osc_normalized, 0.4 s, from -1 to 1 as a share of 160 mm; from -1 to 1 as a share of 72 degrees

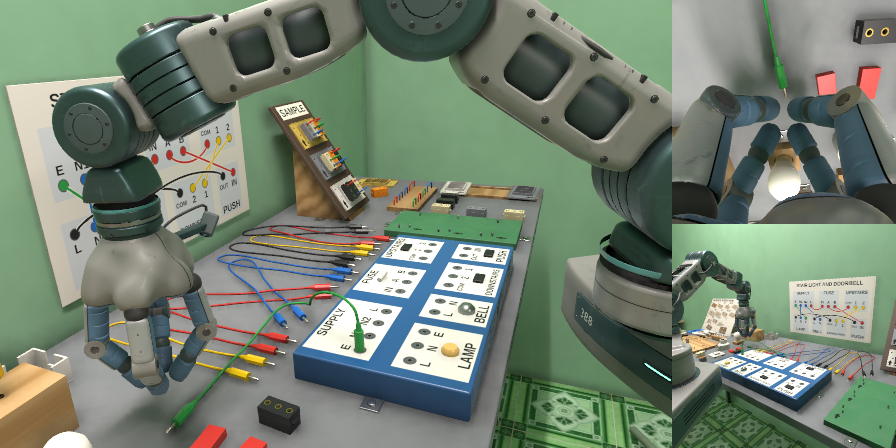R 668 -32 81, -1 0 -100, -3 100 0, 17, tips 0 -18 157, 18 0 156, 0 18 156, -18 0 156. Base. Camera 551 448 396, -16 -93 -33, -98 18 -5

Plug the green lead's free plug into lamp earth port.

[0.003, -0.002, -0.069, 0.000, -0.004, 0.123, 0.75, 0.000, -0.006, 0.003, 0.006, 0.000, 0.006, 0.000, 0.000, 0.000, 0.000, 0.000, 0.000, 0.000, 0.000, 0.000]
